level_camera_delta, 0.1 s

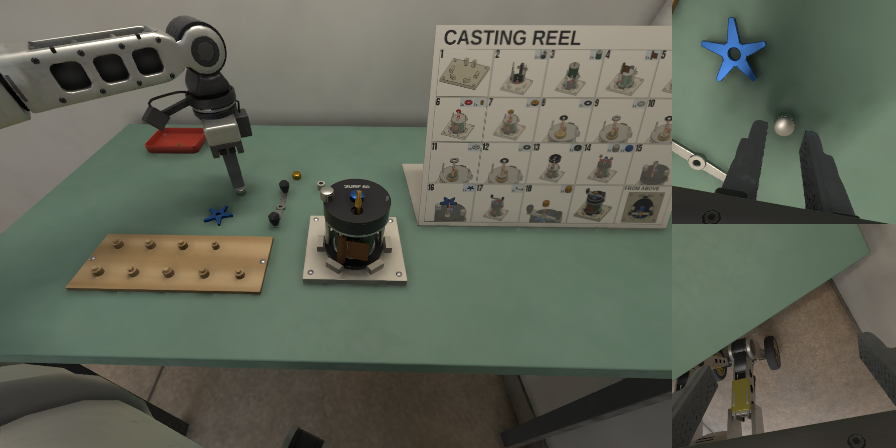R 465 129 121, 0 100 0, 93 0 -37, 110. L -186 310 434, 0 100 0, -38 0 92, 27. Base. Head 22 45. Camera 1204, 0 71 70, 100 0 0

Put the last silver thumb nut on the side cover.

L500505500500500500500 B500500500
